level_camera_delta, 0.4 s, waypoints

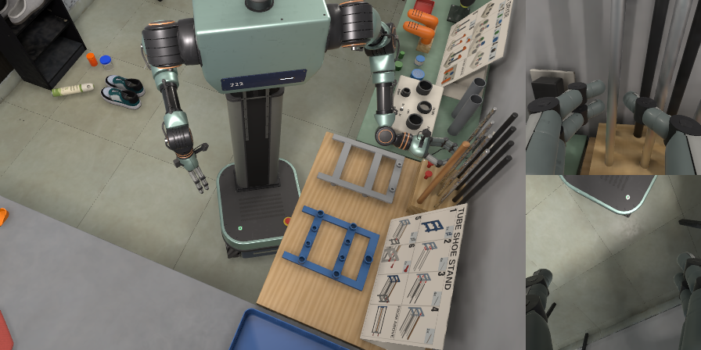R -256 1276 695, 1 100 0, 62 -1 -79, 126, tips 0 -75 146, 12 74 147, -12 74 147. L 640 1170 705, 93 0 -36, -36 0 -93, 18, tips 0 19 145, 12 -17 147, -12 -17 147. Base. Camera 1334, 0 88 48, 100 0 0

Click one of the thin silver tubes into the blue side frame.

R500500500499499500500t500500500i500500500m500500500 L501500500500500500482t500493500i500509500m500509500 B501500499
